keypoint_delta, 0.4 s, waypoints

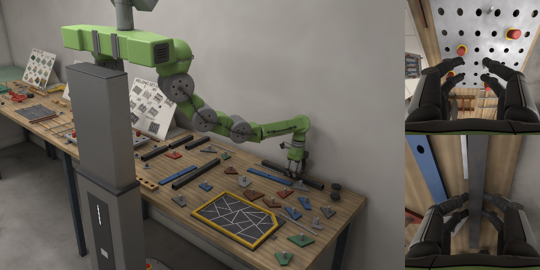R 428 851 1441, 0 100 0, 68 0 73, 20, tips 18 -12 145, 18 24 146, -18 22 147, -18 -13 145. L -536 718 1882, 0 100 0, -68 0 -74, 34, tips 19 25 146, 18 -25 147, -18 -25 147, -18 25 147. Base. Camera 873, 0 41 91, 100 0 0

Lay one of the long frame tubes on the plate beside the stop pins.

R499483500511499511490499488t500523488i500464483m500459479r500533480 L500500500497500496503500503t500501500i500499500m500500500r500500500 B500500500
